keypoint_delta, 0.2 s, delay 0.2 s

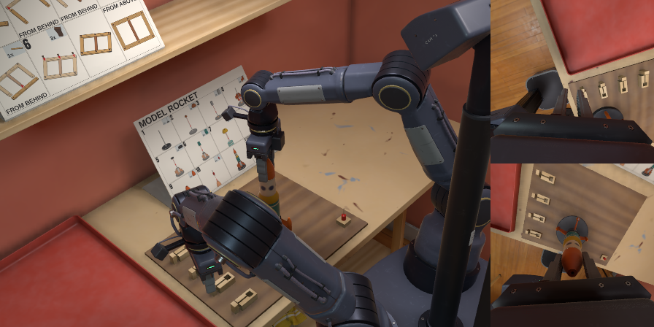R -21 883 1119, 0 100 0, 36 0 93, 38. L -160 978 864, 0 100 1, -36 -1 93, 17. Base. Camera 1167, -5 61 79, 100 8 0

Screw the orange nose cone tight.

R500500500499500484502500514 L500500500 B500500500
